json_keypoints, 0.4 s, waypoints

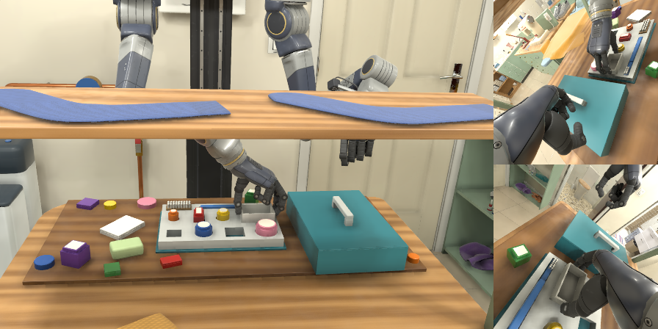R 493 88 58, -1 1 -100, 1 100 1, 71, tips 15 4 125, 24 89 126, 6 89 125, -10 43 56, -22 42 51. L 455 310 151, 0 0 -100, -82 58 0, 11, tips 18 -28 107, 17 -66 108, 6 -44 74, -10 -40 66, -21 -39 60. Base. Camera 1468 -67 541, -93 12 -35, 11 99 4
{"right": {"points": [494.8, 86.6, 177.6, 492.9, 43.0, 57.0, 493.5, 133.8, 58.3], "thumb": [15.2, 3.5, 124.7], "index": [23.6, 89.3, 125.6], "middle": [6.4, 89.4, 125.2], "ring": [-10.2, 43.3, 56.0], "little": [-21.8, 41.5, 50.9]}, "left": {"points": [454.8, 310.0, 271.0, 441.9, 319.0, 151.0, 467.6, 301.0, 151.0], "thumb": [17.7, -28.3, 106.6], "index": [17.4, -65.8, 107.7], "middle": [6.4, -43.6, 74.1], "ring": [-9.7, -40.3, 66.1], "little": [-21.0, -38.8, 59.8]}, "base": [0.0, 0.0, 0.000]}

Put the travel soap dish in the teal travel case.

{"right": {"points": [494.6, 86.3, 169.6, 492.7, 40.3, 49.0, 493.3, 135.8, 50.3], "thumb": [15.1, 0.5, 124.5], "index": [23.6, 92.6, 125.5], "middle": [6.3, 92.7, 125.4], "ring": [-10.7, 43.7, 55.3], "little": [-21.1, 40.7, 51.7]}, "left": {"points": [454.7, 309.8, 271.0, 441.7, 319.1, 151.1, 467.6, 300.8, 151.0], "thumb": [17.8, -28.3, 106.6], "index": [17.2, -65.4, 107.6], "middle": [6.4, -43.8, 74.1], "ring": [-9.8, -40.5, 65.4], "little": [-20.7, -38.7, 59.7]}, "base": [0.1, 0.1, 0.000]}
